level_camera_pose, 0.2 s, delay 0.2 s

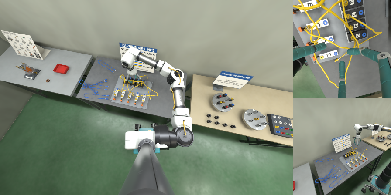R -108 850 513, 9 99 5, 84 -11 53, 44, tips 0 -47 200, 17 10 199, -17 10 199. Base. Head -2 69. Camera 1137, 0 93 36, 100 0 0
R473712378509599505584489553044t500500500i500500500m500500500 B500500500 E500500

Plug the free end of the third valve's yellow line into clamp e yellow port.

R475712378509599505584490553045 B500498500
